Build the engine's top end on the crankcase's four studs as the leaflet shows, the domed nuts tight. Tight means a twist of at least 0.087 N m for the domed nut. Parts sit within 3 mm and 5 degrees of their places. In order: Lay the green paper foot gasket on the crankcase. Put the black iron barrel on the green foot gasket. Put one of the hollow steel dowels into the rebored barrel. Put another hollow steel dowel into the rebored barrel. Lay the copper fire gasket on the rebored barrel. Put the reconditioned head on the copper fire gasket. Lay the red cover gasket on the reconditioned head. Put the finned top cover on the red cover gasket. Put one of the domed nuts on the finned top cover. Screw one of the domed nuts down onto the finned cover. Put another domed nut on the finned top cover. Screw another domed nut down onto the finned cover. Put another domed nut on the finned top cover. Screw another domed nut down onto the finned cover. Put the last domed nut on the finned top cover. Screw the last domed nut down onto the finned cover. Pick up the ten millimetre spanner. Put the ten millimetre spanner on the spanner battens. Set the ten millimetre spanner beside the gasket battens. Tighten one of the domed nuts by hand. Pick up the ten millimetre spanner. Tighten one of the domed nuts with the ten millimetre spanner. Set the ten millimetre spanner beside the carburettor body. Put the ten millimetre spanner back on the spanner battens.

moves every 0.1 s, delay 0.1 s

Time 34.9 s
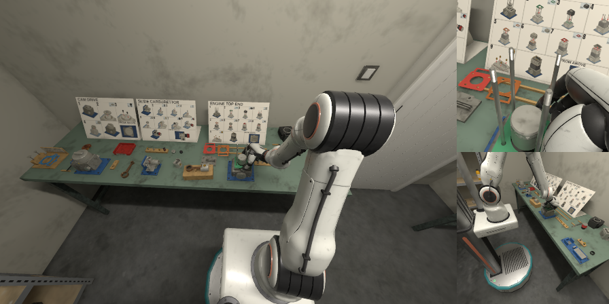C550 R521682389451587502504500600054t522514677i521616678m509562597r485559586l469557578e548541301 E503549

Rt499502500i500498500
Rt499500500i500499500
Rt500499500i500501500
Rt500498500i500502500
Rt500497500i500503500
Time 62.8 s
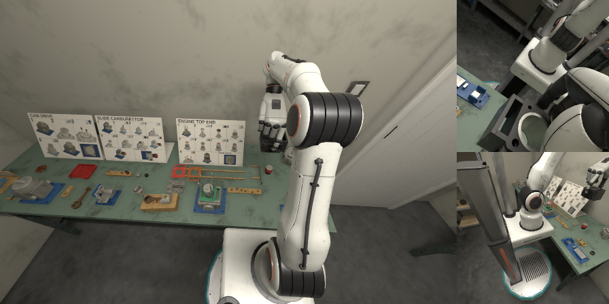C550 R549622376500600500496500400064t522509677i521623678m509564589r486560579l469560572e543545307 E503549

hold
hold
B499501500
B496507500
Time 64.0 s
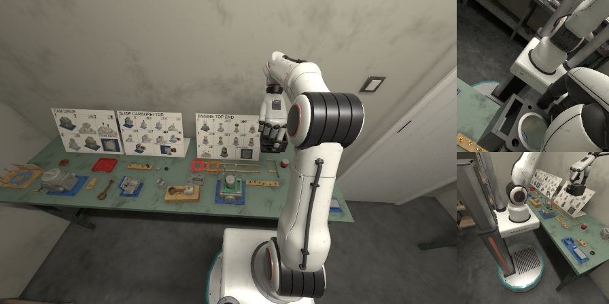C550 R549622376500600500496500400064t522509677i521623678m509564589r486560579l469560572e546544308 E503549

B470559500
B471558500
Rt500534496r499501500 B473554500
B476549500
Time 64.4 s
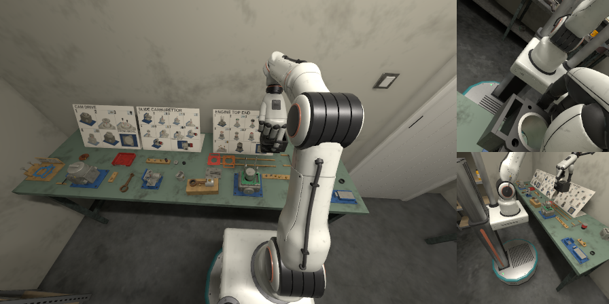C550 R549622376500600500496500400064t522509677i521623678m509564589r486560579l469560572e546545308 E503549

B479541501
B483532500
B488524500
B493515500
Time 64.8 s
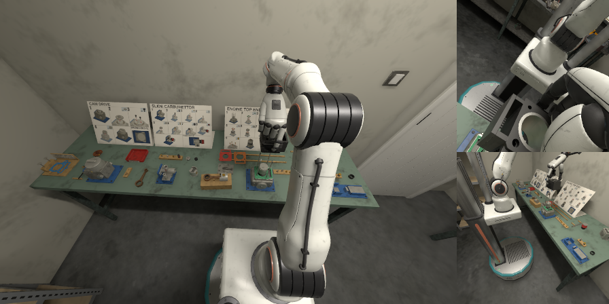C550 R550622376501600500496500400064t521509677i521624678m509564589r485561580l469560572e544545308 E503549

hold
hold
hold
hold
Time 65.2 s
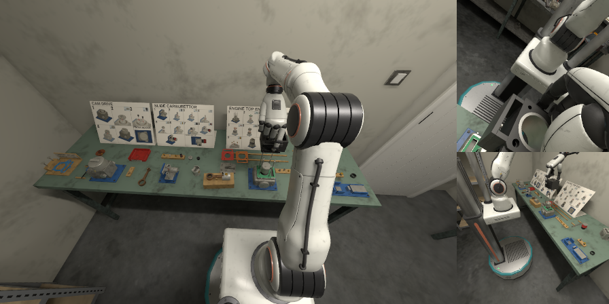C550 R549622376500600500496500400064t521509677i521623678m509564589r485561580l469560572e542545307 E503549

hold
hold
hold
R501498497
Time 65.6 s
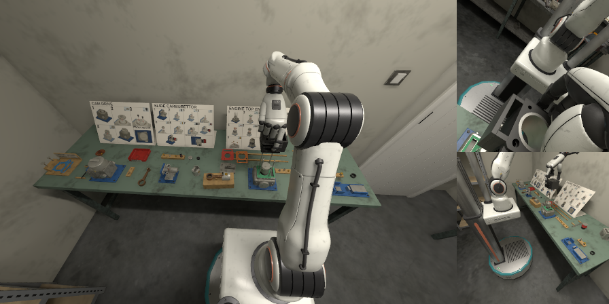C550 R549622376500600500496500400064t521509677i521623678m509564589r485561580l469560572e543545307 E503549

R501503496
R502507494
R502509492
R501506493
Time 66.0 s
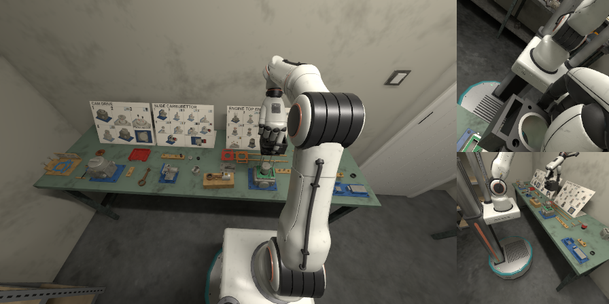C550 R550626375500600500496500400064t521509677i521623678m509564589r485561580l469560572e543544307 E503549

R501503495
R501499497
hold
R500494498
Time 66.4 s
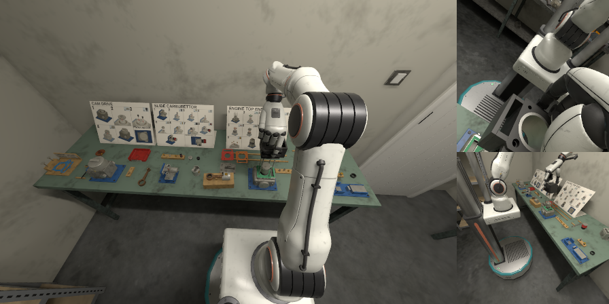C550 R550629373500600500496500400064t521509677i521623678m509564589r485561580l469560572e543544306 E503549

hold
hold
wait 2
R501493499
hold
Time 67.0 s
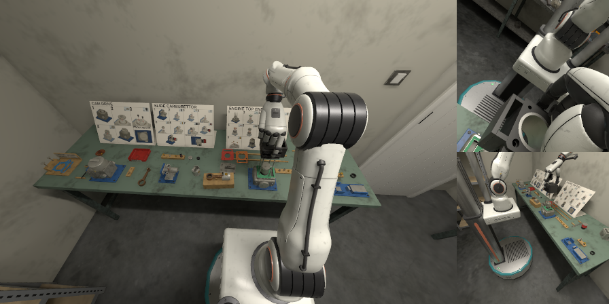C550 R550629373500600500496500400064t521509677i521623678m509564589r485561580l469560572e543544306 E503549

hold
hold
R500498498500501501500
R500501498501501501500
R501503498501500501500
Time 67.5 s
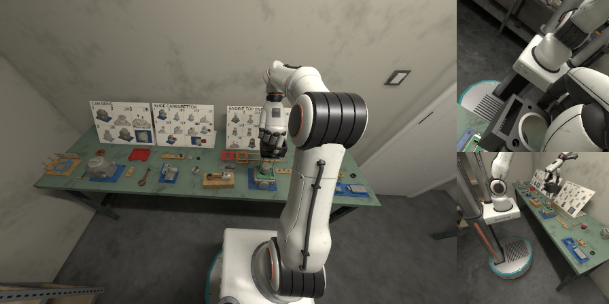C550 R550629373500600500495500400064t521509677i521623678m509564589r485561580l469560572e543544306 E503549

R501502498501500501500
R502501498
R502500498501500501500
R501498499
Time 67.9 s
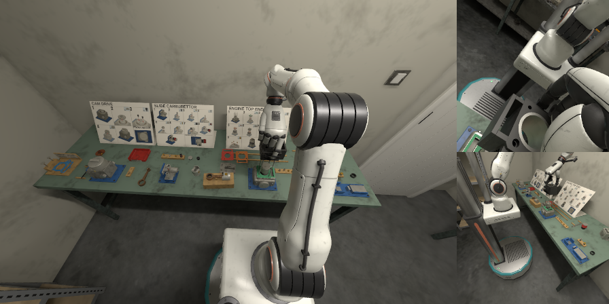C550 R550633373499600501495501400064t521509677i521623678m509564589r485561580l469560572e543544306 E503549

hold
hold
hold
R500496498500500500500
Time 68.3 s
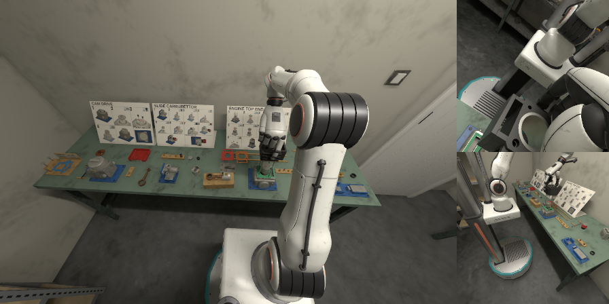C550 R550634373498600501495501400064t521509677i521623678m509564589r485561580l469560572e544544306 E503549

R500498498
R500498498
R501497498
R501497498500500500500
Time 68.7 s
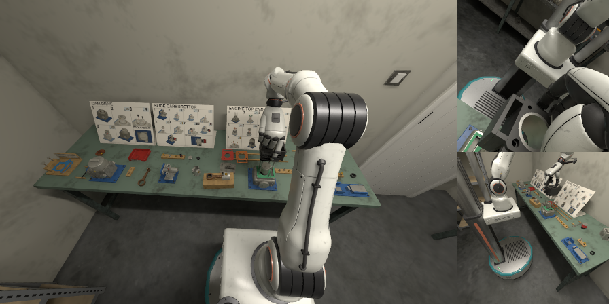C550 R550635373498600501495501400064t521509677i521623678m509564589r485561580l469560572e543544306 E503549

R500497499
R500497499
R500497498
R500498498
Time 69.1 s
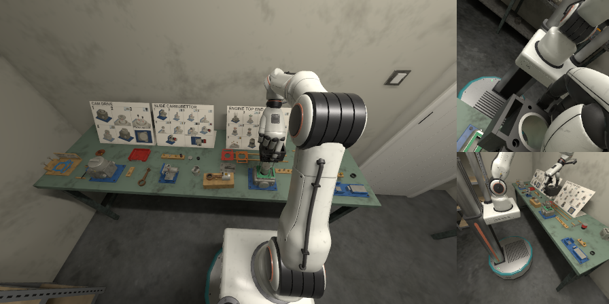C550 R550636373499600501495501400064t521509677i521623678m509564589r485561580l469560572e543544307 E503549

R500498499
R500498499
R500498498
R500497498
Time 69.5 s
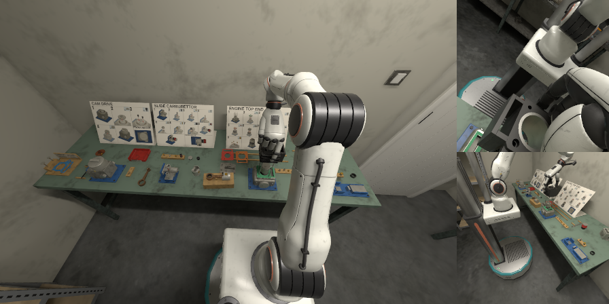C550 R550638373499600501495501400064t521509677i521623678m509564589r485561580l469560572e543545307 E503549

hold
hold
R501500499
R501506499500500499500
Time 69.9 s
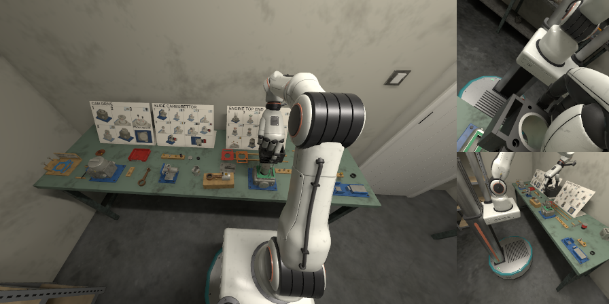C550 R550639373499600501495501400064t521509677i521623678m509564589r485561580l469560572e543545307 E503549

R500510498
R499510499500500498500
R500511498
R500511498500500499500
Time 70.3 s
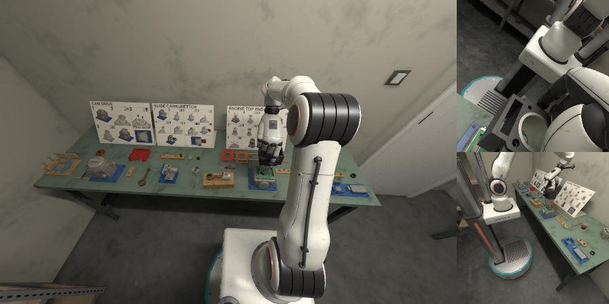C550 R550645373501600500495500400064t521509677i521623678m509564589r485561580l469560572e543546309 E503549

R501511498501500499500
R500511499501500499500
R500509499500500499500
R500507499
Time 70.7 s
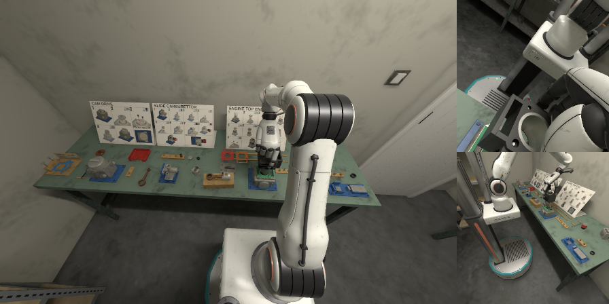C550 R550652373503600501495501400064t521509677i521623678m509564589r485561580l469560572e543548311 E503549

R500504498
R500502498
R500500499
R500500499
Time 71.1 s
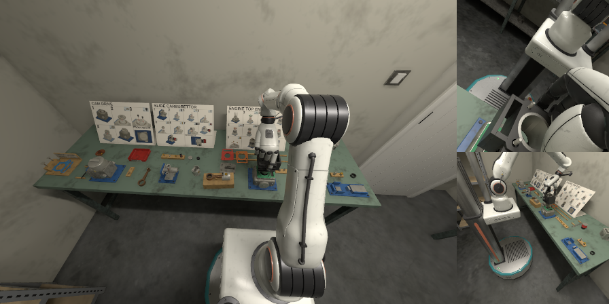C550 R550657373503600500495500400064t521509677i521623678m509564589r485561580l469560572e543549313 E503549

R500500499
R500502499
R500502499
R500500499
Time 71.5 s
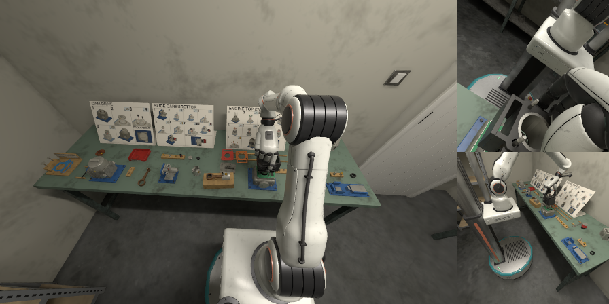C550 R550659374503600500495500400064t521509677i521623678m509564588r485561580l469560572e543550314 E503549

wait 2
R500495498
hold
R500495499
R500499499
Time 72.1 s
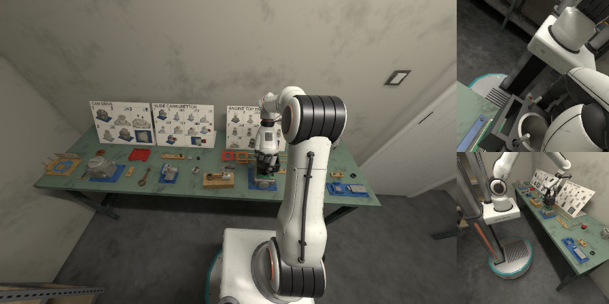C550 R550661373503600500495500400064t521509677i521623678m509564588r485561580l469560572e543550315 E503549

R500504499
R499508498
R499509498
R500509499
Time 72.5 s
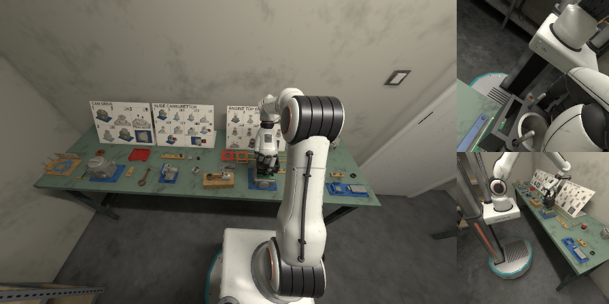C550 R550664373503600500495500400064t521509677i521623678m509564588r485561580l469560572e543551316 E503549

R500508499
R500506499
R499503499
R500501499
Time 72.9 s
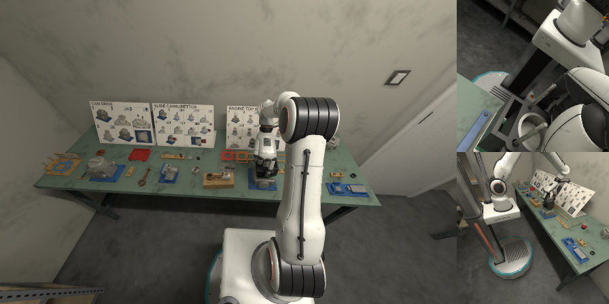C550 R550670373503600500495500400064t521509677i521623678m509564588r485561580l469560572e543553318 E503549

R500500498
R500500499
R500500499
hold
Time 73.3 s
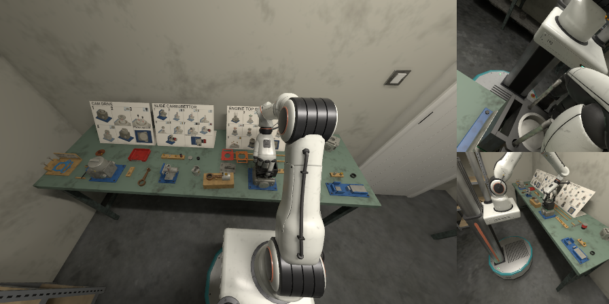C550 R550673373503600500495500400064t521509677i521623678m509564588r485561580l469560572e543554319 E503549

hold
R500498499
R500499499
R500500499
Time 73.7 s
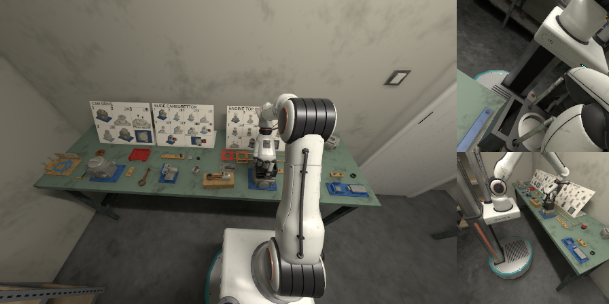C550 R550674374502600500495500400064t521509677i521623678m509564588r485561580l469560572e543554320 E503549

hold
R500500499
hold
hold
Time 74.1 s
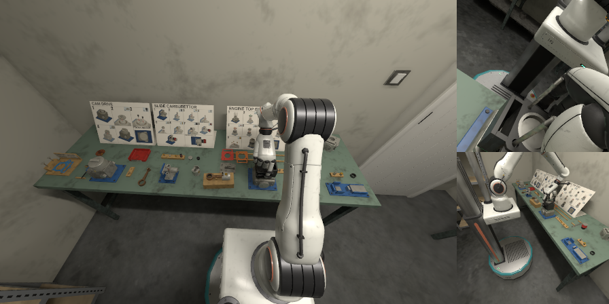C550 R550674374502600500495500400064t521509677i521623678m509564588r485561580l469560572e543555320 E503549

R500502499501500498500t501517500i501483500
R500500499t500501500i500500501
R500499498t500499500i500501500
Rt500498500i500501500
Rt500498500i500501500
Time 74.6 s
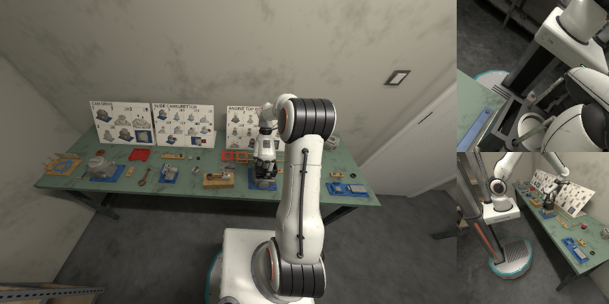C550 R550674374502600500495500400066t521507677i521626679m509564588r485561580l469560572e543555320 E503549

R500499499t500498500i500502500
R500491499t500492500i500508500m500498507r500497504l501497503
R500481499t501487500i501511500m500498508r501496505l500498504
R499473499t501490500i501508500m500498515r500498509l501497508
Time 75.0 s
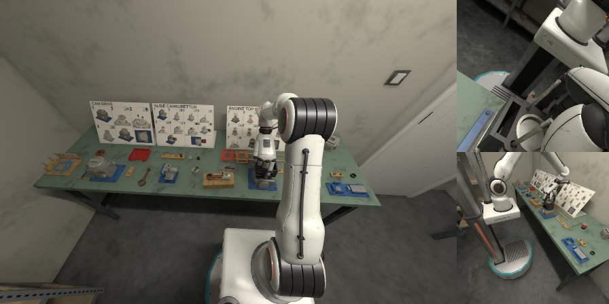C550 R551671374503600500495500400075t521501677i521631679m509563592r485559582l469558574e543554319 E503549

R499471499t500497500m500500511r500499506l501499504
R500468499m500502511r500500506
R500464499t500502500m500502509r500500506l500500502
R500458499m500501507r500500507
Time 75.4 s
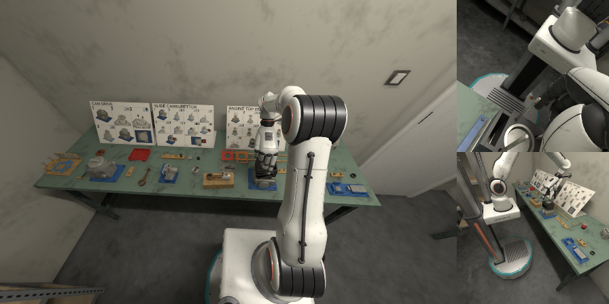C550 R551658374503600501495501400083t521495677i522637678m509563607r486557590l469556579e543550314 E503549

R500456499m500500503r500500504l500500502
R500462499m500499496r500500501l501500502
R500472499m500499494r500500499l501500502
R501485500
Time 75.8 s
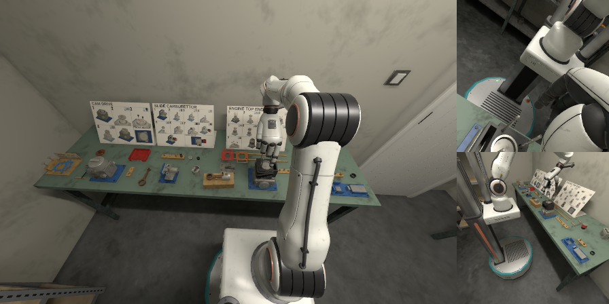C550 R550641374503600501495502400083t521496677i522637678m509563609r486557595l469556582e543545308 E503549

Rl500499502
hold
hold
Rl501500500
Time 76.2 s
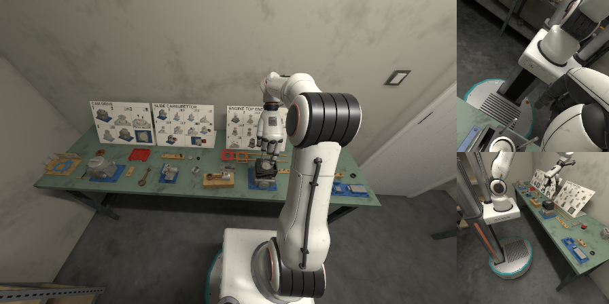C550 R551639374504600501495501400082t521496677i522637678m509562606r486557594l469555585e543545308 E503549

Rt500499500i499502500l501500500
Rt500495500i499506499
Rt500491499i500509498
Rt500490499i500509498
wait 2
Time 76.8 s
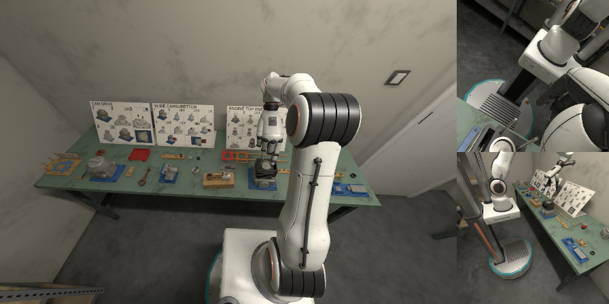C550 R551639374504600501495501400096t521487676i521646677m509562606r486557594l470555584e542545308 E503549

hold
hold
R504496500500491500500t500507502i500497501
R507492502500481500500t500513502i500492502
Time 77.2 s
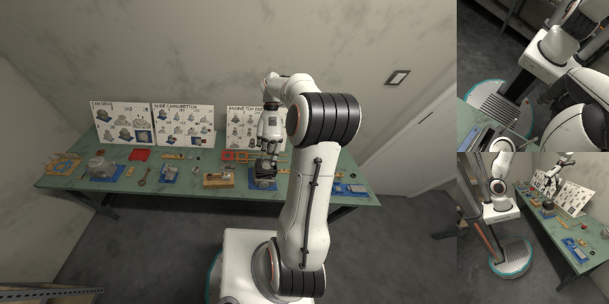C550 R551639374504600501496501400100t521484675i521648676m509562606r486557594l470555584e542545308 E503549

R511489503499470501500t500515501i500489502
R514488505499462500500t500511500i500490501
R516490506499458500500t500508499i500489500
R516491506499456499500t500510500i500490500
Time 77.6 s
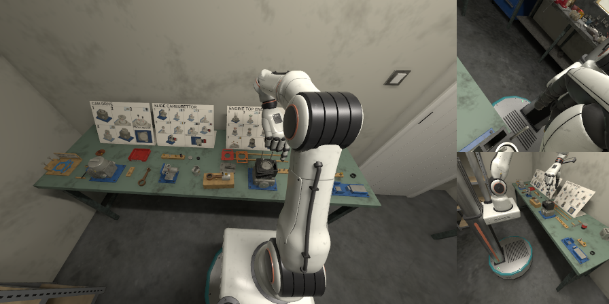C550 R556635376502600501543500410077t521501677i521636678m509562606r486557594l470555584e540543305 E503549

R516492506499456499500t500512500i500490500
R516492506500455499500t500512500i500490500
R516493506500456499500t500510500i500490500
R516493505500455498500t500508498i500490500
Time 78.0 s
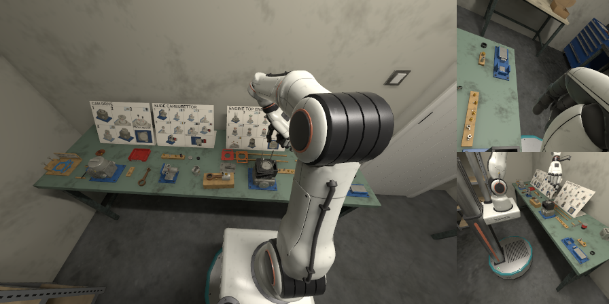C550 R563632379501600501590499456057t521514677i521622678m509562606r486557594l470555584e538537293 E503549

R516494505501456498500t500508493i500489494
R517495505501456499500t500510485i500489487
R516496505501456499500t501508486i502488480
R516497505502457499500t500503493i502490484
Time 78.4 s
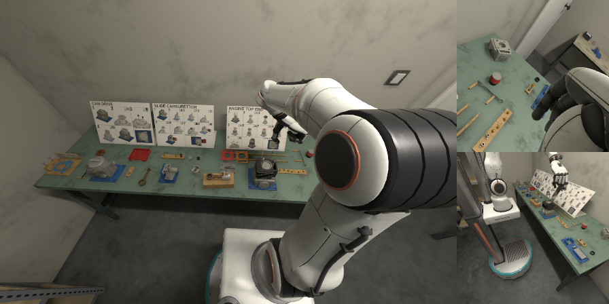C550 R570630382502600500598498521036t521527666i521607669m509562606r486557594l470555584e540532276 E503549

R515501505502459499500t501505491i502490491
R514506504502462500500t502510493i502490498
R512509504502467500500t502512494i501489500
R510510503503473500500i500495500
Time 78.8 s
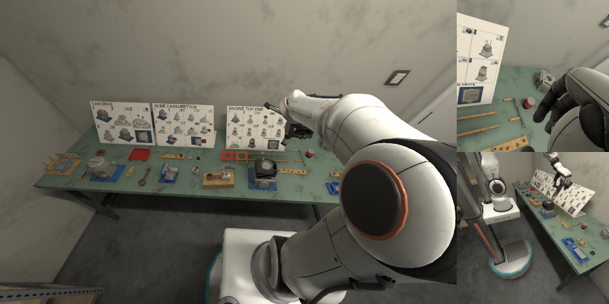C550 R575632385502600501569498572022t523535656i524594657m509562606r486557594l470555584e541530263 E503549

R509511502503478500500t501505499i500496499
R508511502502482500500i500498500
R506510501502486500500
R505510501502488500500t500502500
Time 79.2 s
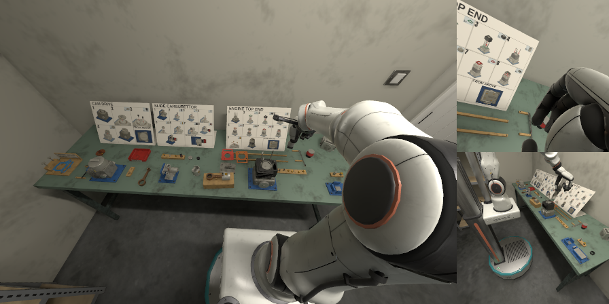C550 R579637387502600503543496590012t524542654i525589657m509562606r486557594l470555584e542530262 E503549

R505509501502489500500t500504500
R505509501501490500500t500501500i501497499m500500499r500500499
R505510501501491501500t500501500i500499499
R505510501501491501500i500498499
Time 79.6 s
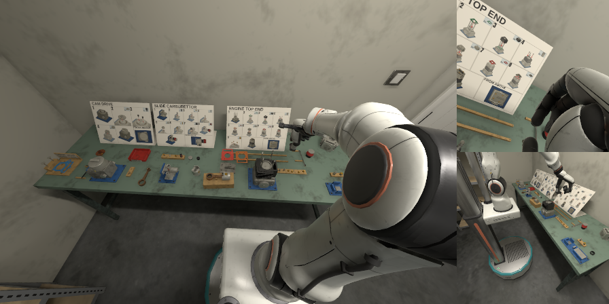C550 R581642387502600504527495596009t525545654i525587657m509562605r486557594l470555584e543531265 E503549

R504511501501490500500t500501500i500501500m500500501
R503513501501489500500
R504516501501489500500t500501500
R505519501501489500500
